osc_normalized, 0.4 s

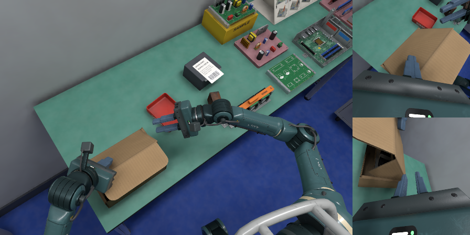R 538 -34 187, 41 82 -39, 62 6 78, 22. L 505 155 193, 38 -53 -76, -82 -58 0, 0. Base. Camera 224 169 970, 35 -30 -89, -52 -85 9

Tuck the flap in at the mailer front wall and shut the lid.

[-0.107, 0.127, 0.164, 0.075, 0.184, -0.164, 1.00, 0.001, -0.009, -0.003, 0.000, 0.000, 0.000, 0.97, 0.000, 0.000, 0.000]
